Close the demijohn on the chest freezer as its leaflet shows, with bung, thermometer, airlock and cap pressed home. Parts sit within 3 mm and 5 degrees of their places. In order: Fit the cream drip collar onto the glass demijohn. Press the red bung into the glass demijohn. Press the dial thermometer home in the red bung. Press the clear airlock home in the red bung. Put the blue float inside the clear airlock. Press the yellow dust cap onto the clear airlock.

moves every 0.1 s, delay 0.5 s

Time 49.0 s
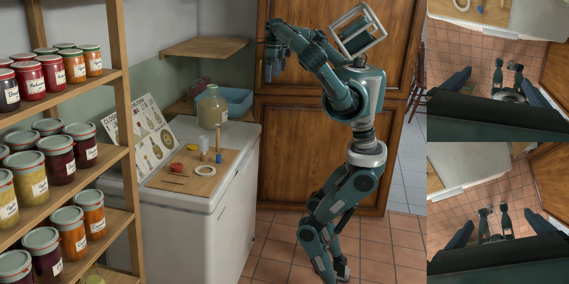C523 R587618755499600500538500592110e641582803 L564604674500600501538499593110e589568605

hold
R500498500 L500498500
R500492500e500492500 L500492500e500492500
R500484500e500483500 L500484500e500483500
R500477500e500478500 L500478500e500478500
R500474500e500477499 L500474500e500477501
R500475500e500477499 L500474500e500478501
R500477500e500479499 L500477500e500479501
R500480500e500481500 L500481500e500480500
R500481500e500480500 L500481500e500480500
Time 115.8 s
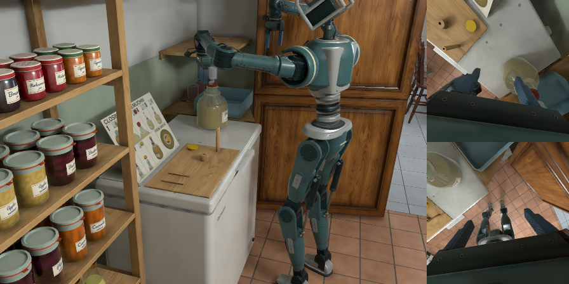C523 R584592802499600500568500574110e652556829 L487629736500600500473500596075e514584665

L490535464
L491539469
L492543473
L494546479
L495548484
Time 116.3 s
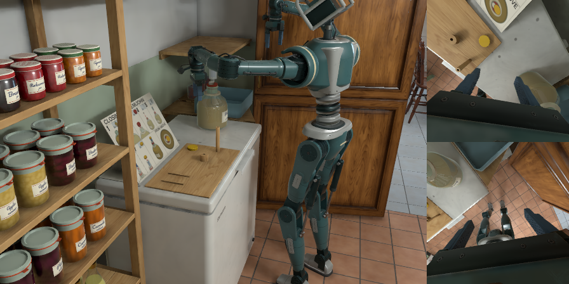C523 R584592802499600500568500574110e652556829 L481644713500600500473500596075e519590647

L497547490
L499543494e497507506
L499533497e496505508
L499521500
L501511500
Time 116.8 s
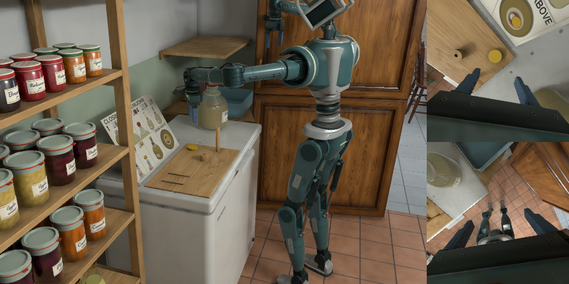C523 R584592802499600500568500574110e652556829 L477667698500600500473500596075e521596641

hold
hold
hold
L499507501
L499516501
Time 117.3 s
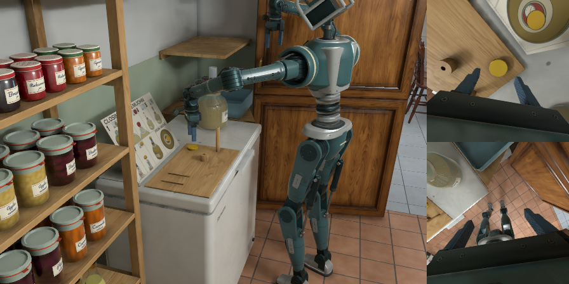C523 R584592802499600500568500574110e652556829 L476685696500600499473501596075e520599644

L500521501
L500521500
L500519500
L500515500
L500508500
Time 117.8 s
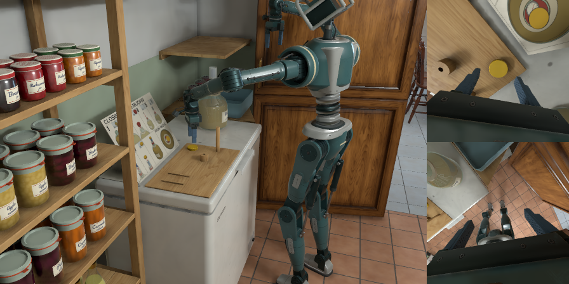C523 R584592802499600500568500574110e652556829 L476688696499600499473500596075e519600645

hold
L500500500
hold
L500500500500500500465
hold
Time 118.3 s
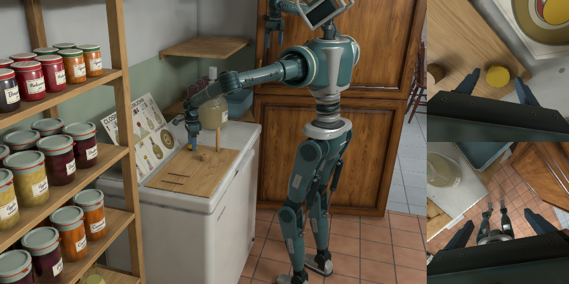C523 R584592802499600500568500574110e652556829 L476697696500600499473500596075e518604649

hold
hold
hold
hold
hold
hold
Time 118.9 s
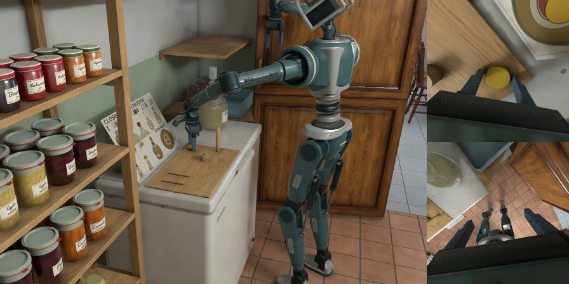C523 R584592802499600500568500574110e652556829 L476698696500600499473500596054e518604649

L500491500
L500480501
L501468503
L502459506
L503454511e502484493
L504453516
L506455523
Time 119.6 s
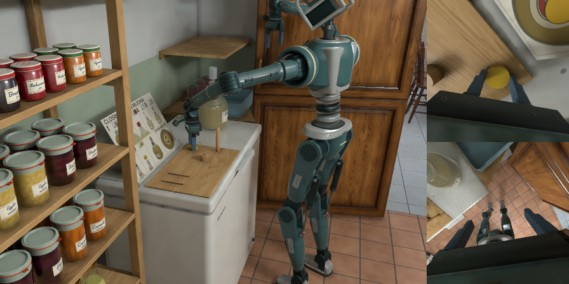C523 R584592802499600500568500574110e652556829 L476695696499600499473500596050e519602647

L508458528
L510462533
L511465536
L511467538
L510468538
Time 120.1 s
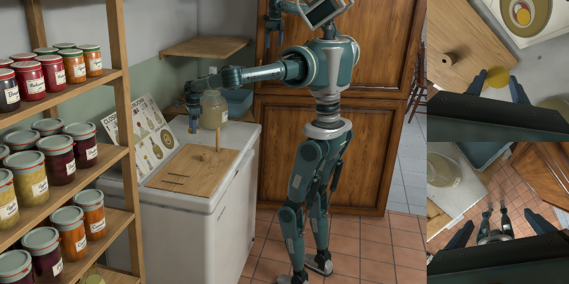C523 R584592802499600500568500574110e652556829 L477672702499600500473500596050e520595644

L511468538e492485529
L511468539
L511468539
L511468539
L510468538
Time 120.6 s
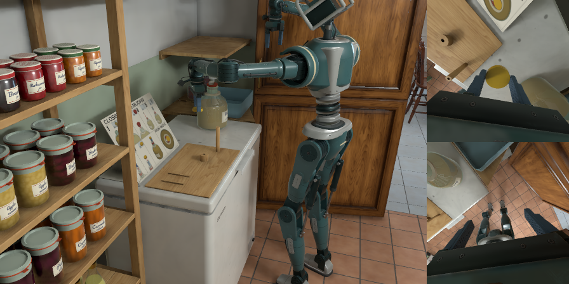C523 R584592802499600500568500574110e652556829 L483652721500600500473500596050e515591656

L511468538
L511468539
L511468539
L511468539e508482541
L511469539e512480540
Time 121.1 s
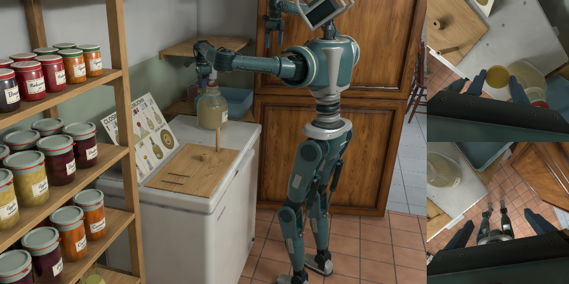C523 R584592802499600500568500574110e652556829 L489634743500600500473500596050e513583674

L511468539
L511471538
L510487535
L508504530
L505515518
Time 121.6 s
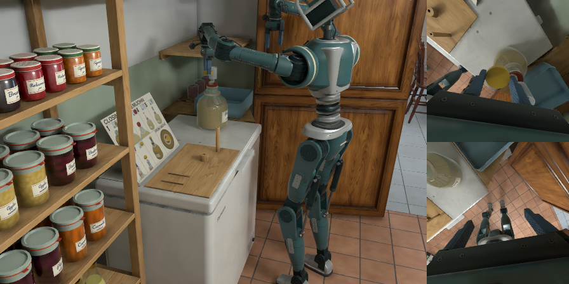C523 R584592802499600500568500574110e652556829 L494618762500600500473500596050e515576691

L501517506
L499511500
hold
hold
hold
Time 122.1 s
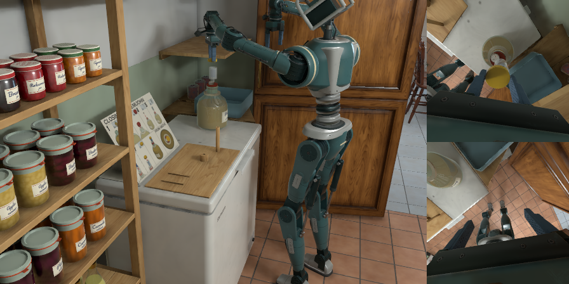C523 R584592802499600500568500574110e652556829 L500609782500600500473500596050e524572713

L501504500
L501508500
L501509500
L501508500
L500506500
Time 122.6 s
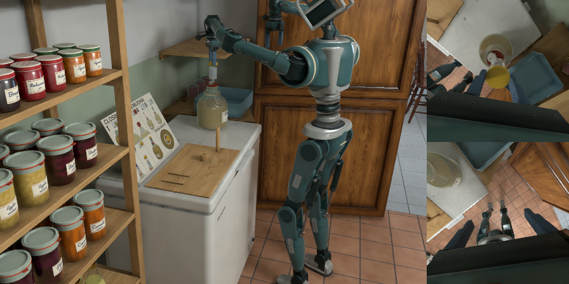C523 R584592802499600500568500574110e652556829 L500613783500600500473500596050e523573713

L500505500
hold
L500503500
hold
hold
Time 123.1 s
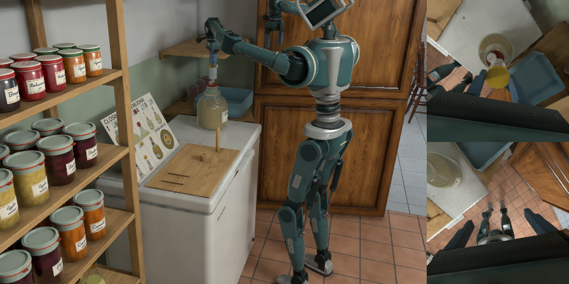C523 R584592802499600500568500574110e652556829 L501616783500600500473500596050e522575712

L500503500
L500507500
L500509500
L500512500
L500512500
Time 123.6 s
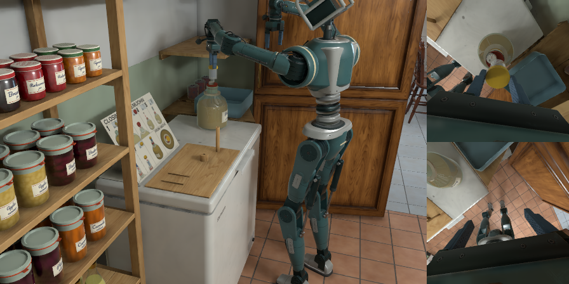C523 R584592802499600500568500574110e652556829 L501618783500600500473500596050e522575712

hold
hold
L501508500
L501504500
L501501500
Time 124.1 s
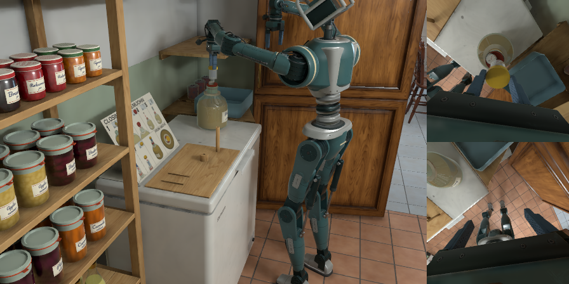C523 R585592802499600500568500574110e652556829 L501619783499600501473499596050e521576711

L501498500
L501497500
hold
hold
L501497500499500499521
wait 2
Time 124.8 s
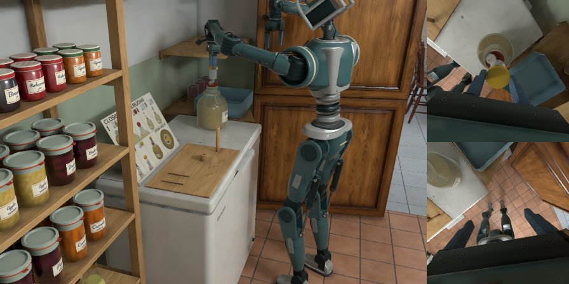C523 R584592802500600500568500574110e652556829 L501619783499600501473499596050e521576711

hold
hold
hold
hold
hold
L500492500e503492501
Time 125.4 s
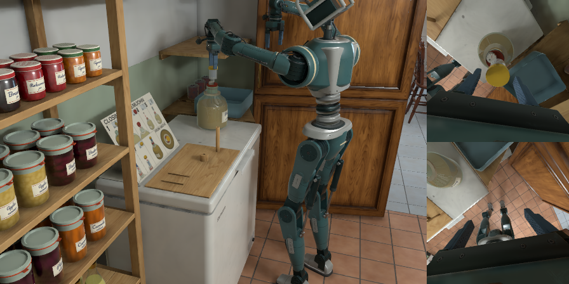C523 R584592802499600500568500574110e652556829 L501618783500600500473500596071e522576712

L502483499
L513479493
L526482486
L536489480
L541496477
L542499478499500500500e494494476
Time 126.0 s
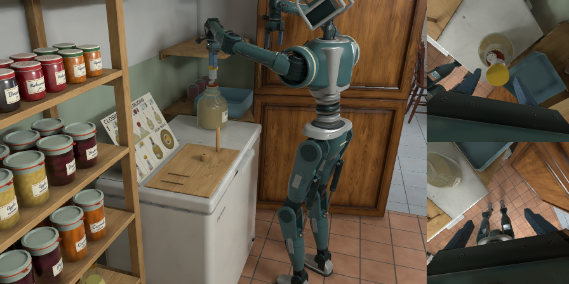C523 R584592802500600500568500574110e652556829 L501614783500600500473500596071e523573712

L540500480
L531501484
L520501489
L509500495
L503500499
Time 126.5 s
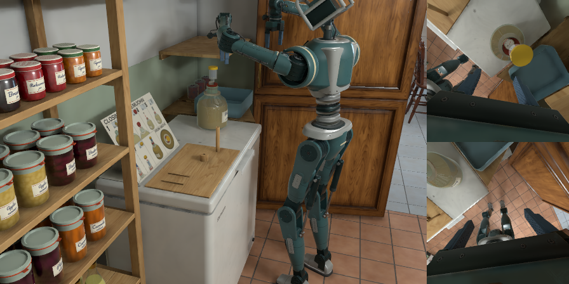C523 R584592802499600500568500574110e652556829 L520609773500600500473500596071e519570700

hold
hold
hold
hold
hold
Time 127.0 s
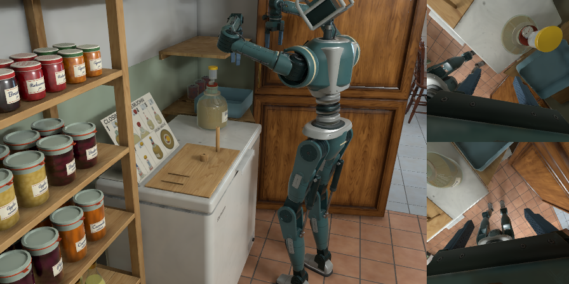C523 R584592802499600500568500574110e652556829 L529609768500600500473500596071e518569696

hold
hold
hold
hold
hold
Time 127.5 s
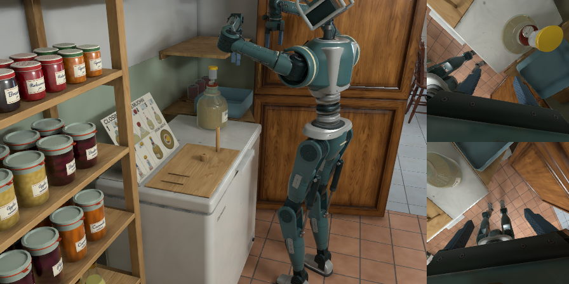C523 R584592802499600500568500574110e652556829 L530609768500600499473501596071e518569696

hold
hold
hold
hold
hold
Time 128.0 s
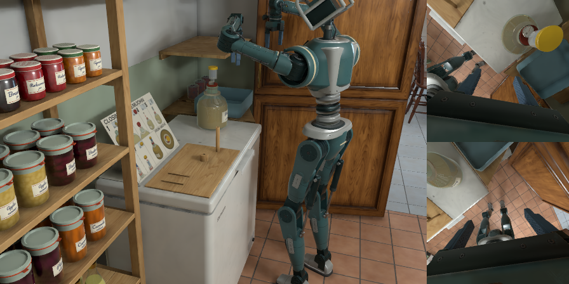C523 R584592802499600500568500574110e652556829 L530609768500600499473501596071e518569696

done
